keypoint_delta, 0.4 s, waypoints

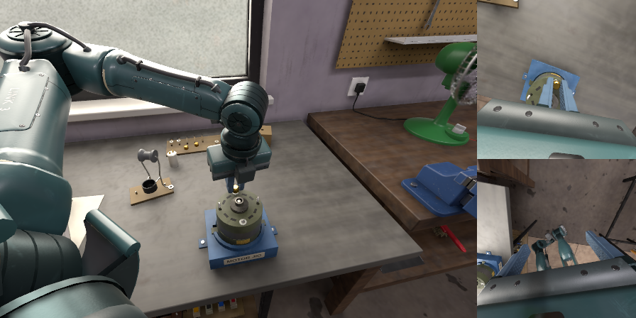R 395 239 37, 0 100 1, 57 0 -82, 110. L -7 334 337, -8 97 22, 94 0 33, 14. Base. Camera 473, 0 61 79, 100 0 0

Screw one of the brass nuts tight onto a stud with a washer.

R500500500 L491500498506500493531500515 B500500500
